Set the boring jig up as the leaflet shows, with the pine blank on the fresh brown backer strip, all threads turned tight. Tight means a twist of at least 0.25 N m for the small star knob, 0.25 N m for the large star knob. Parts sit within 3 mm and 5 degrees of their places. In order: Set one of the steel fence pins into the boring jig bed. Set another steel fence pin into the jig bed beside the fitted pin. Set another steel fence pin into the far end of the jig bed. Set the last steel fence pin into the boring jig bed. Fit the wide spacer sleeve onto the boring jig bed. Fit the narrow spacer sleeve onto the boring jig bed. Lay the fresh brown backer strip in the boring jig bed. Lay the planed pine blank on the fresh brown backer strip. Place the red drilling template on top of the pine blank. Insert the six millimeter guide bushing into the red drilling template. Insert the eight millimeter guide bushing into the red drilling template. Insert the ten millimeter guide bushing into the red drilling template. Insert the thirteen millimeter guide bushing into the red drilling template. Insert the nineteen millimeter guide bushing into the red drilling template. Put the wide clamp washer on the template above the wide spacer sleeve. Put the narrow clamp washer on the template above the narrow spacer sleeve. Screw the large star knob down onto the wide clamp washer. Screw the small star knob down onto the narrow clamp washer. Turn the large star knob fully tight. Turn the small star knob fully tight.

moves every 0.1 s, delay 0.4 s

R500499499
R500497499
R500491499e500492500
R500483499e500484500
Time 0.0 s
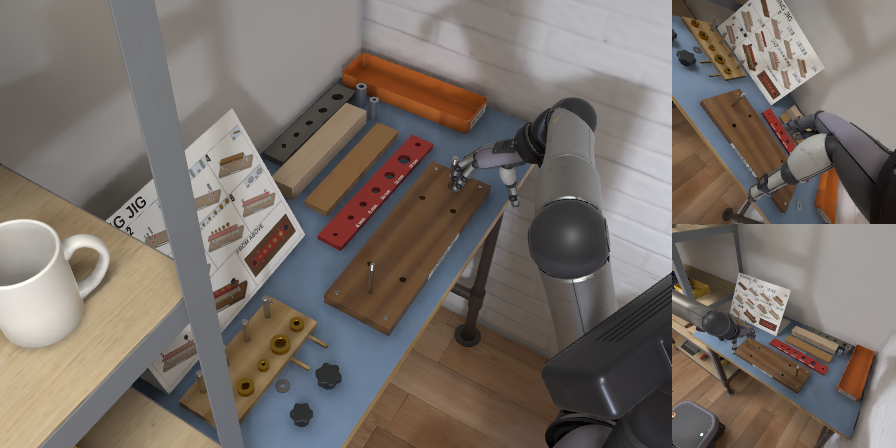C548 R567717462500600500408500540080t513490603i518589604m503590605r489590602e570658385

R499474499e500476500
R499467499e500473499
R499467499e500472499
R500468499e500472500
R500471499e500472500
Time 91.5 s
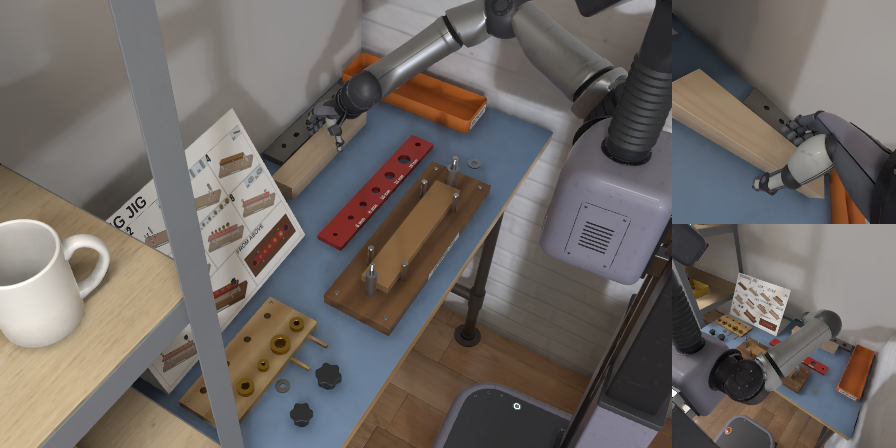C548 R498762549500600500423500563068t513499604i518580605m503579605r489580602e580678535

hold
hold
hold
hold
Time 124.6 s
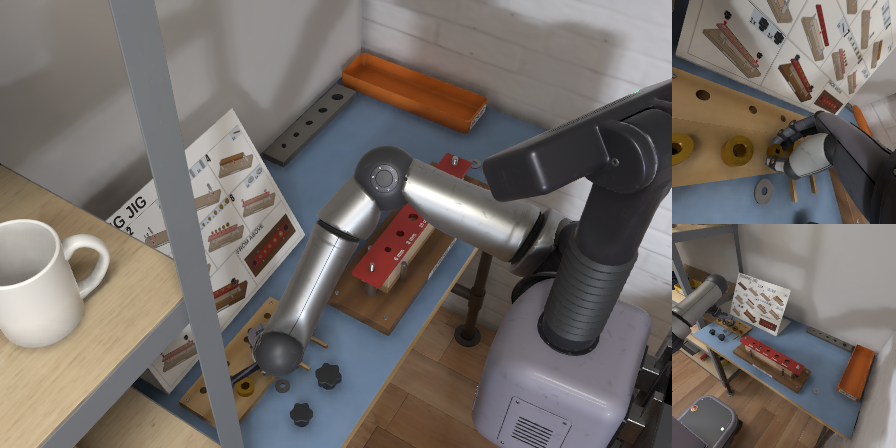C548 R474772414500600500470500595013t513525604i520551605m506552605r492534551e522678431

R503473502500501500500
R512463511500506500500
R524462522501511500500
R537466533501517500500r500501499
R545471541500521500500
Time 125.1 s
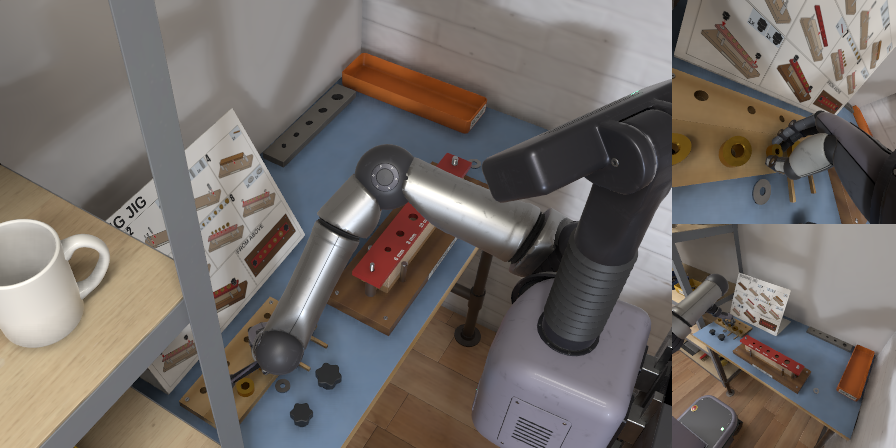C548 R474769415500600500470500595013t513525604i520551605m506552605r492535549e523676432

R549475545500523500500e537479537
R551477547500524499500
R551477547500524499500
R552477547500524499500
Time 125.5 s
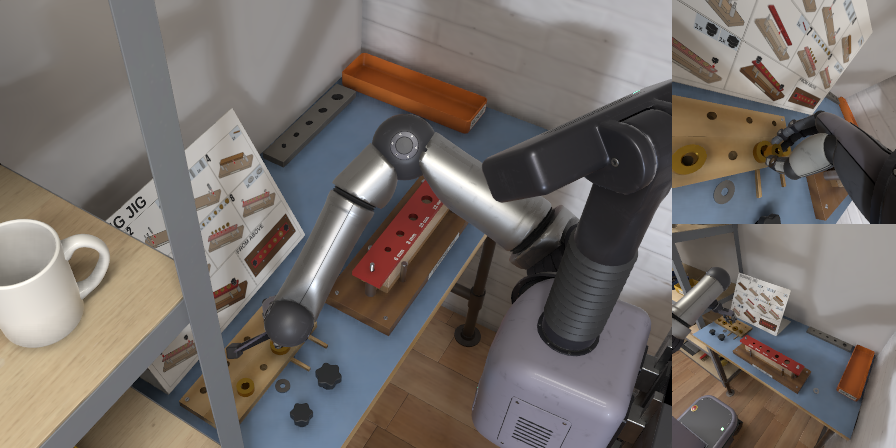C548 R483757424500600500485500599013t513526604i521551605m506552605r492535548e531667440

R551477547500524499500
R550478545501523500500
R547482542501521500500
R544486539501519500500
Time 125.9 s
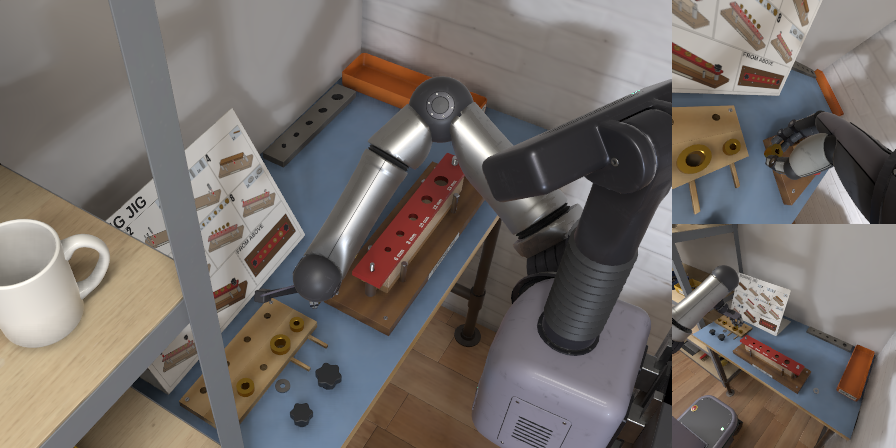C548 R500750439500600500512500599013t513526604i521551605m506552605r492536548e545661451

R542494537500519499500t502508498
R539502536500519499500
R532511529500516499500
R522516520501511500500
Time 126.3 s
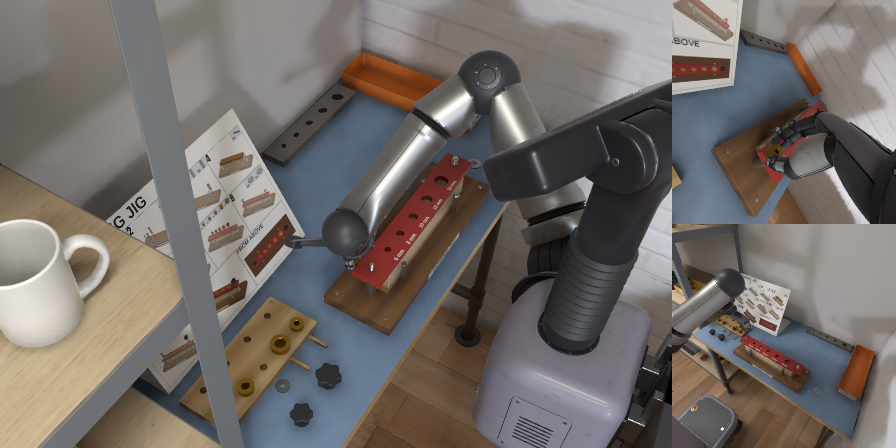C548 R516744453499600500535500594013t513526604i521551605m506552605r492536548e562658460

R512513510501506500500
R505508504
hold
hold
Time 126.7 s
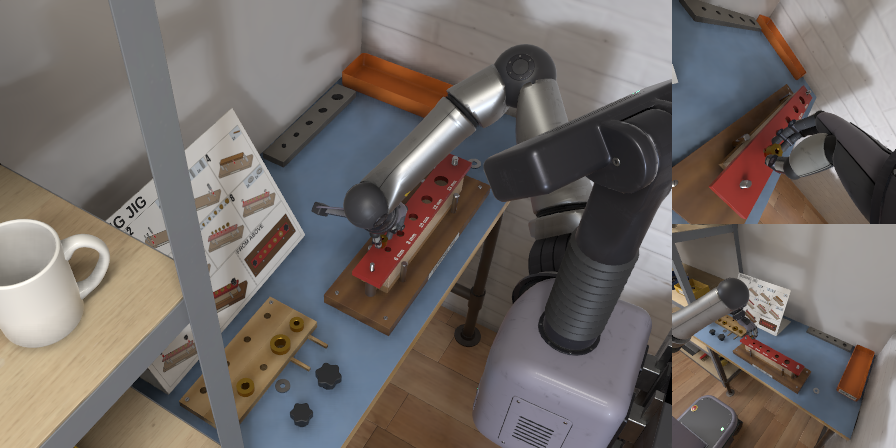C548 R527746464500600500552500585013t513526604i521551605m506552605r492536548e572660464

hold
R500499499
hold
hold
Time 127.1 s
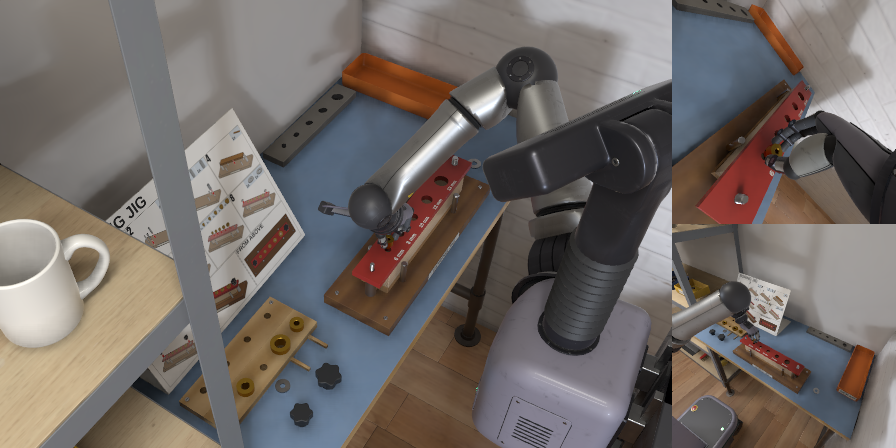C548 R528748465500600500554500584013t513526604i521551605m506552605r492536548e573661465

R500498498
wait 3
R500500498
R500501497
R501502497
R501502498
R500503498
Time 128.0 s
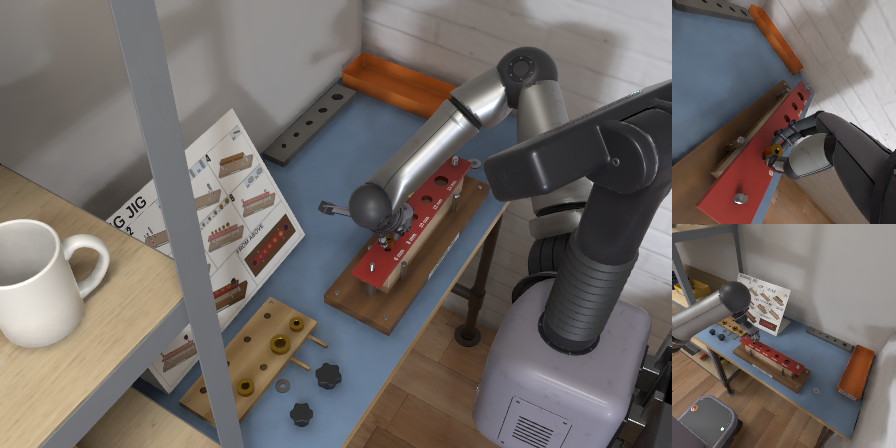C548 R528748465500600500554500584013t513526604i521551605m506552605r492536548e573661465

R500503499
R500504499
R500505499
R500505499
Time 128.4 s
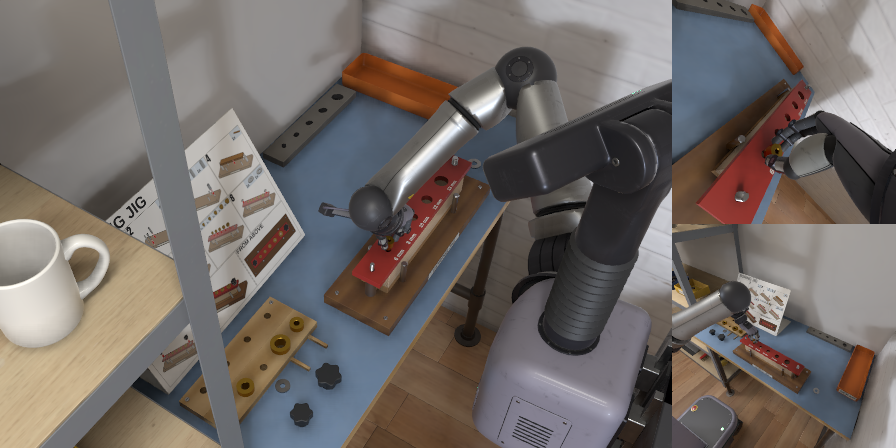C548 R529749464500600501554500584013t513526604i521551605m506552605r492536548e572661465

hold
hold
hold
hold
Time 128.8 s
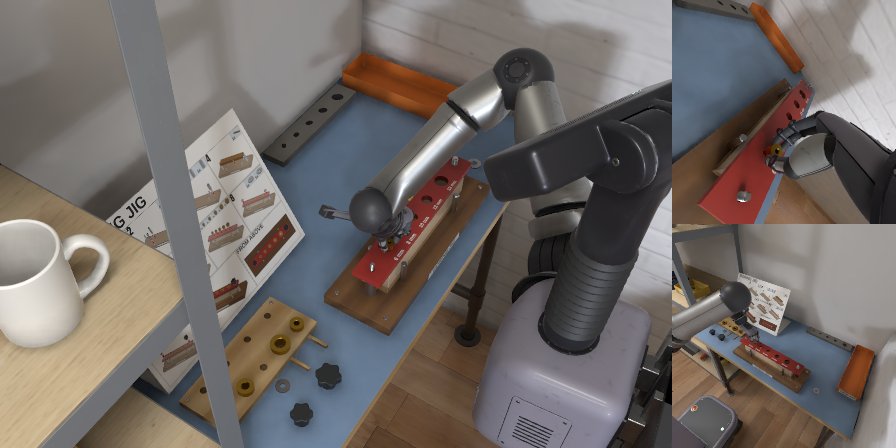C548 R529750464500600500554500584013t513526604i521551605m506552605r492536548e571662465

R500502499
R500504499
R500505499
hold
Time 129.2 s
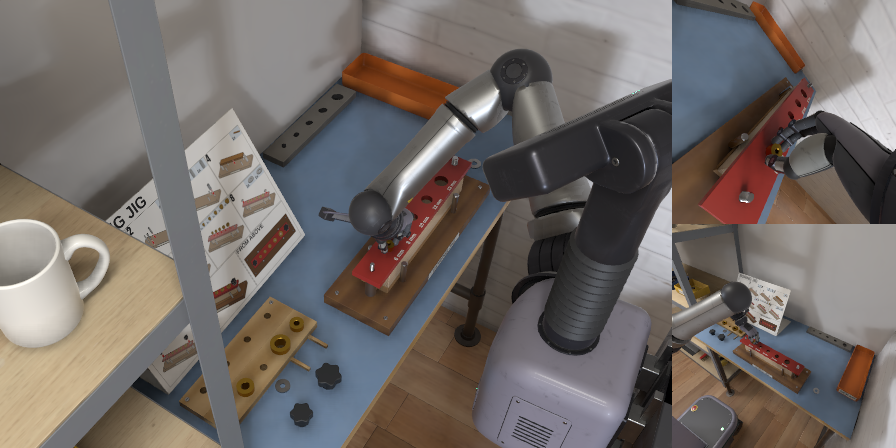C548 R528751464500600500554500584013t514526604i521551605m506552605r492536548e571662465

hold
hold
hold
R500499499t500504499i499498499m500498499
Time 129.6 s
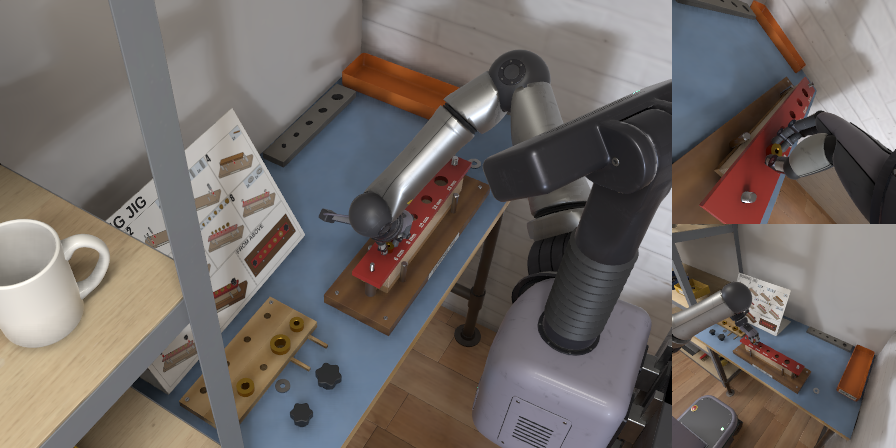C548 R528753464500600501554500584013t514526604i521551605m506552605r492536548e570663465

Rt499500500i500499500m500501500
Rt500498500i500501500m500502500
R500497499t500497500i500503500m500503500
R499487498t500496500i500504500m500504500e507498501
R497477496500499500500t500501500i500501500m500499500
R489475487500492500500t500493500i500508500m500508500r500499503
R480482477500483500500t500494500r500499504
R468494465500473500500i499506500r500499505
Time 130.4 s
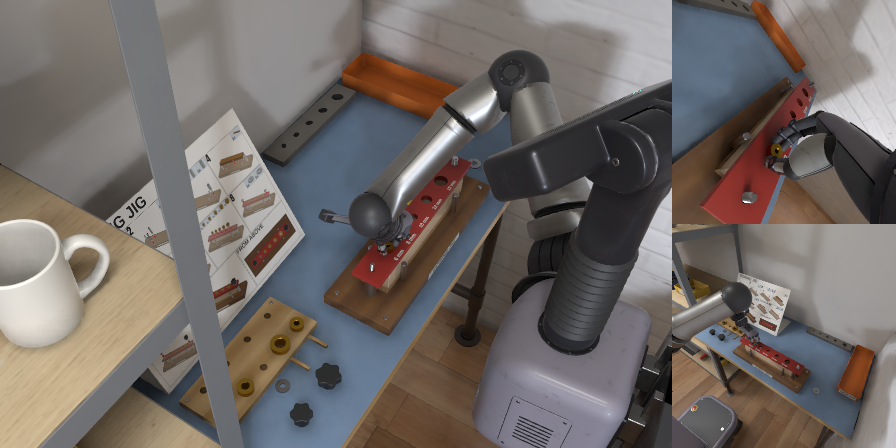C548 R528752464500600500554500584018t513523605i521554605m506554605r492536548e571663465

R460504457500467500500t499498500r500499504
R456510452500464500500r500499503
R455513450500464500500
R455514449499463500500r500500501
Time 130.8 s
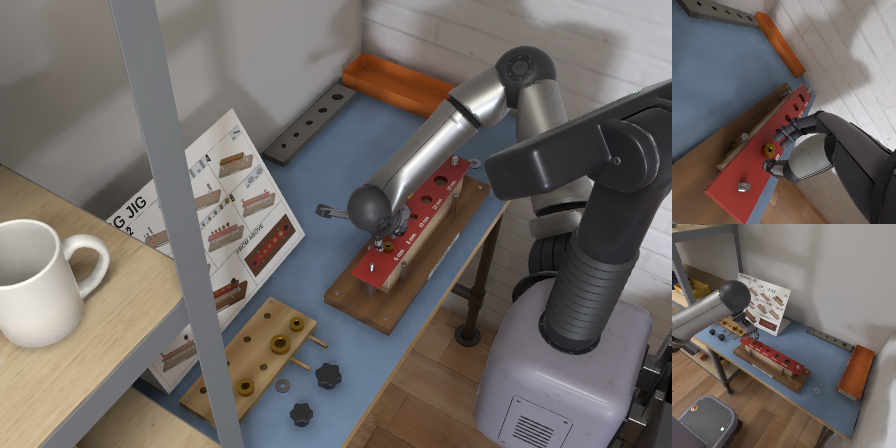C548 R525746460500600500545500589031t513517605i521561606m506561605r492535551e569659463

R455514450499463500500
R454514450499462500500
R454515449500462500500
R454515449500462500500
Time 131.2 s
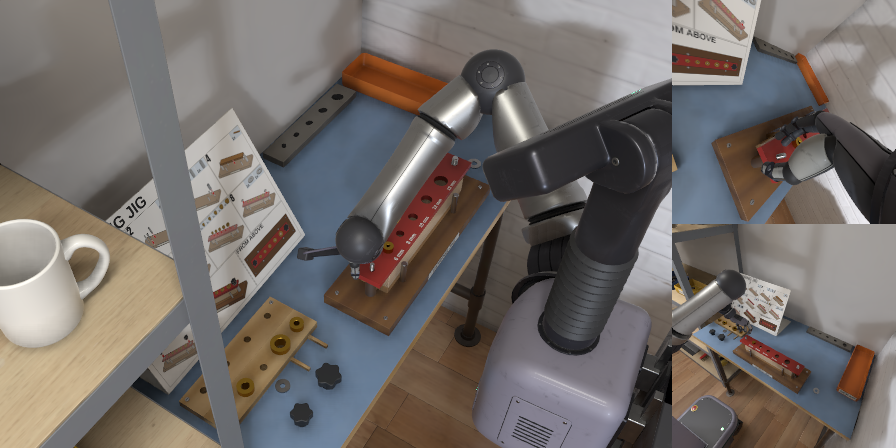C548 R510749446500600501507499600034t512516605i520562606m506563605r492534555e554659456

R453515448500462500500e468515477
R453514449499461501500
R453514449499461501500
R454514449499461501500
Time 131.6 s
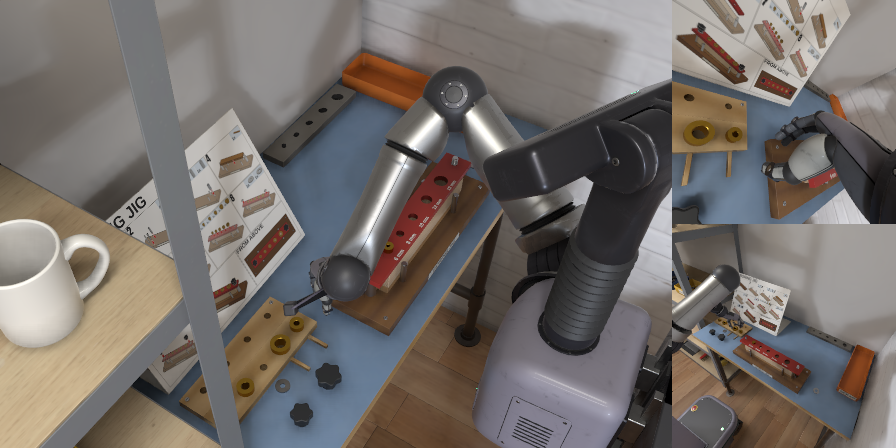C548 R495754430501600500466500594034t512516605i520562606m506563605r492534555e541661448

R454515449500462500500
R454515450500462500500
R456514453500464501500
R464514462499470501500
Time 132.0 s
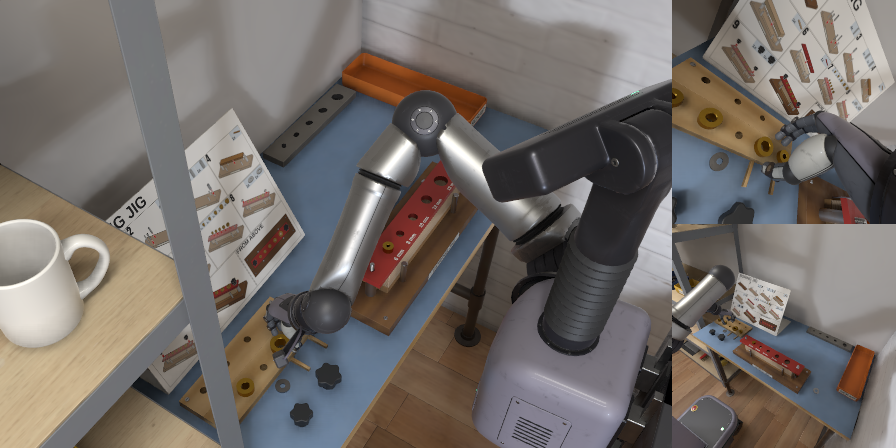C548 R480758414501600500429500571034t512516605i520562606m506563605r492534555e532666441

R474514473499478501500
R485511485
R493506493
hold
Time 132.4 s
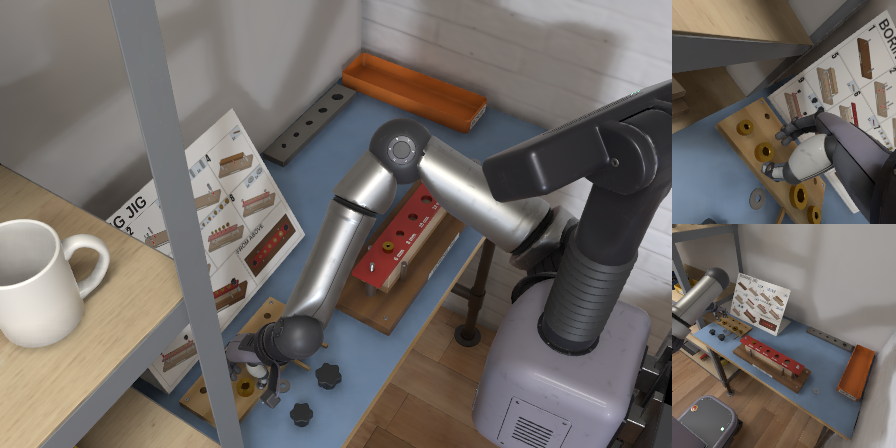C548 R465764398501600500407501536034t512516605i520562606m506563605r492534555e525672433

hold
R500499500
hold
hold
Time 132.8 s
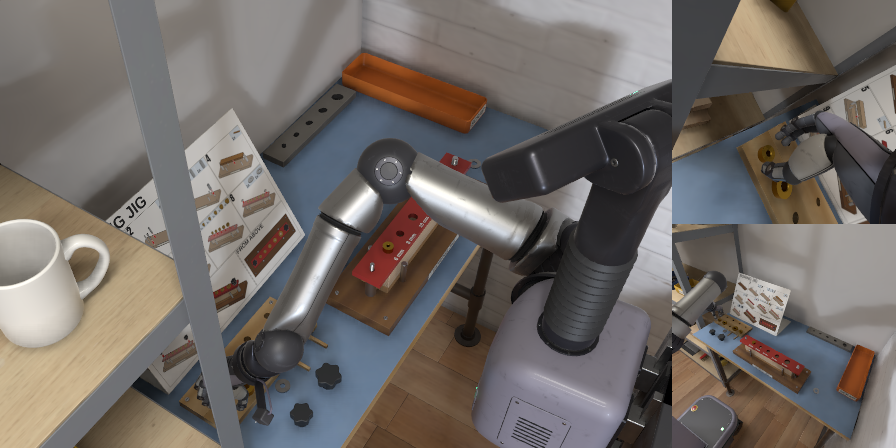C548 R460767393501600500403501522034t512516605i520562606m506563605r492534555e523675431

hold
R500499501
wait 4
R501503499t500503500i500498500m500499500
R502508499t501507499i500496499m500497499r500500498
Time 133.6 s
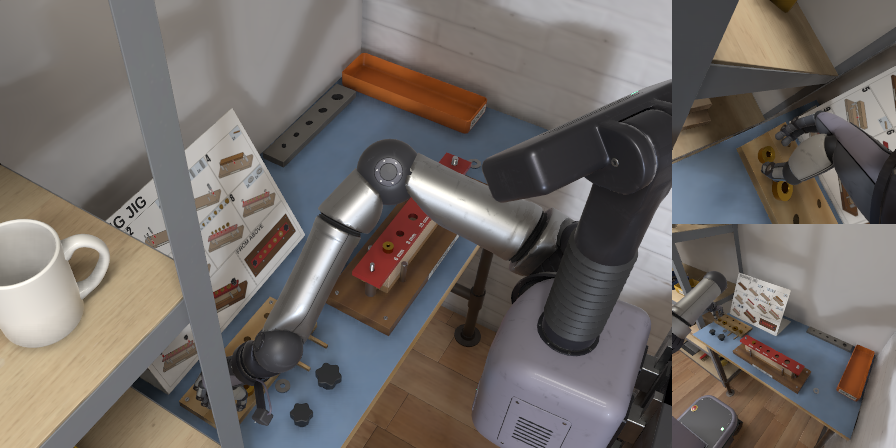C548 R460767393500600500403500522034t512516605i520562606m506563605r492534555e523675431

R502512499501499500500t500506500i500494500m500495500r500500501
R502513499i500495500r500500501
R501510499t500503500i500496500m500496500
R501506499500500500500t500504500i500495500m500495500
Rt500504500i500495500
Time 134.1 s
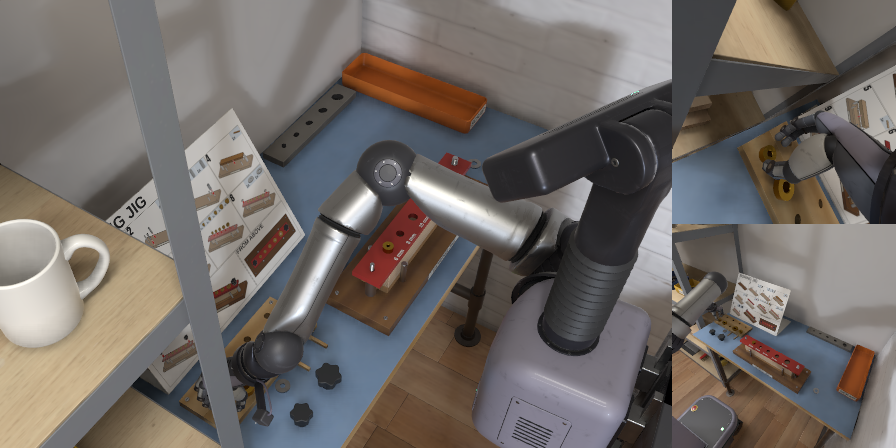C548 R460769393500600500403500522025t513521604i520558605m506560605r492534554e522676431

Rt500499500i500500499m500496500
Rt500503499i500498499m500499500
Rt501508498i499497499m499498499r500500498
Rt501507498m499499499
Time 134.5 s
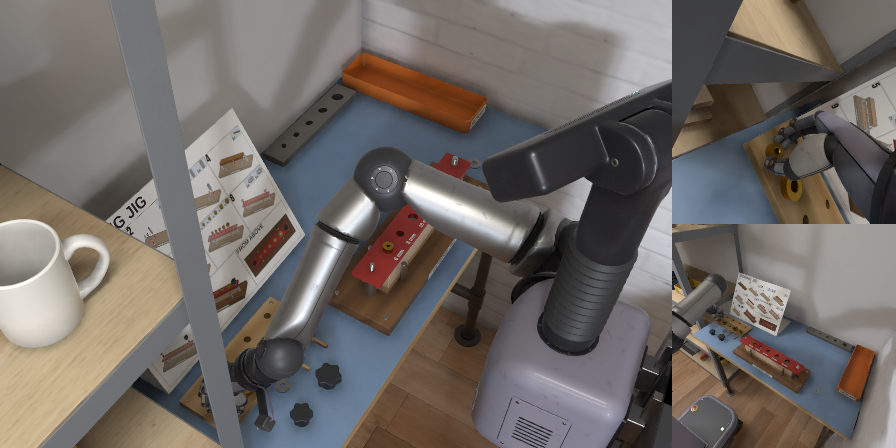C548 R460772393500600500402500522018t513524605i520554606m506555605r492534556e522678430

Rt500505499m500499499r500500497
R500492500
R500480500r500500498e505488505
R505469505500505500500r500500498
R515465515500512500500t501505499
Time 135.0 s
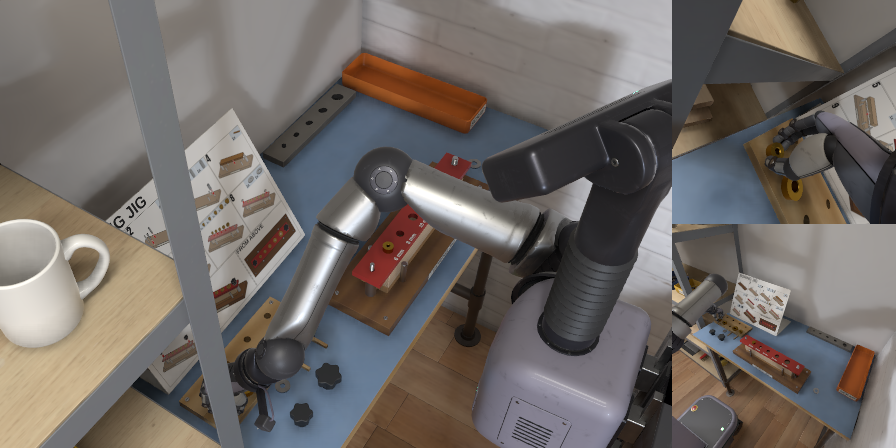C548 R460772393500600500402500522017t513525604i520554605m505555605r492534554e522678430

R526469527500522500500m500498500r500501498
R535475538500530500500
R541480545500536500500t501506498m500497499
R544483548501539500500t501507498i500496499r500501499
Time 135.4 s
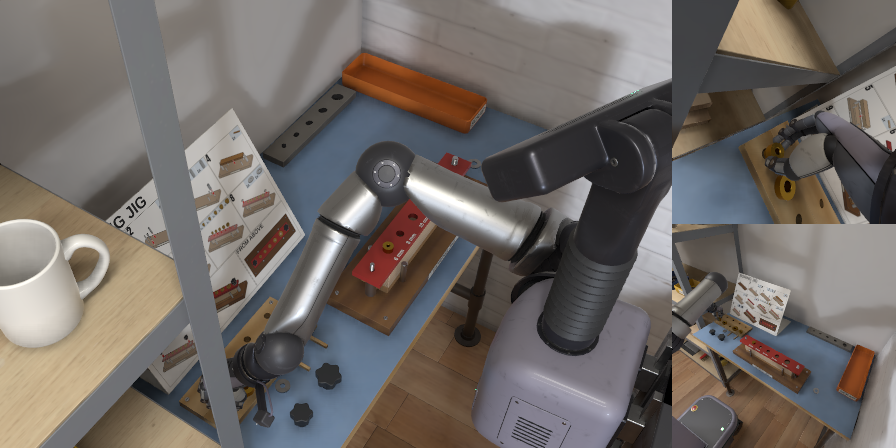C548 R461766394500600500403500524017t512524604i520554605m505555605r492534551e524673432

R546484550501540500500
R546485550501541500500e525487523
R546485550500541500500r500500499
R546485550500541499500
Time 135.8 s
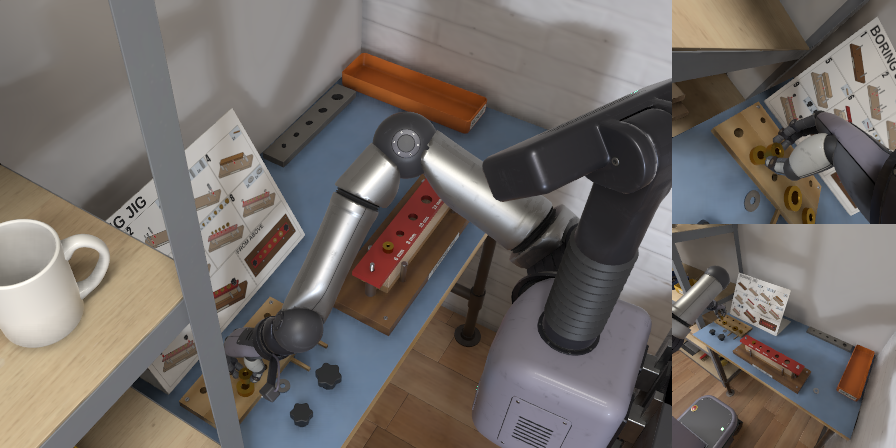C548 R472758406500600500416500554017t513524604i520554605m505555605r492535550e531665439

R546484550500541499500
R546484550501541499500
R546484549501541499500
R546485549501540499500
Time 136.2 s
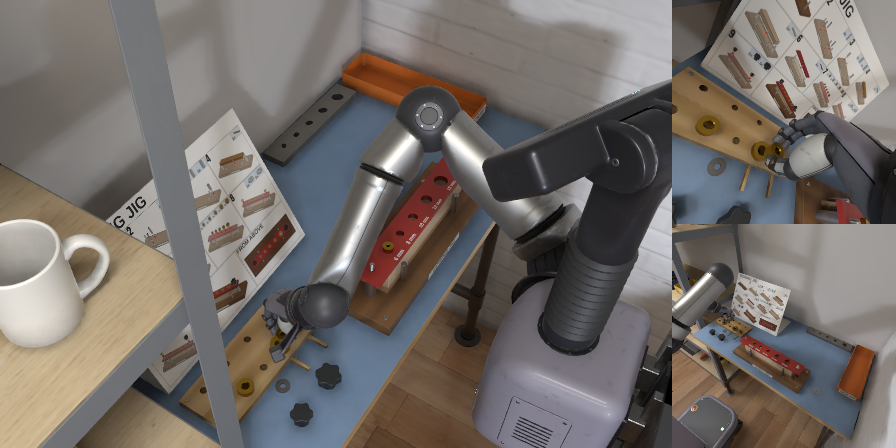C548 R486753422499600500447500585017t513525604i520554605m506555605r492536549e540661446

R544485548501540500500
R541486545501539500500
R538489542500536500500
R535492539500530499500
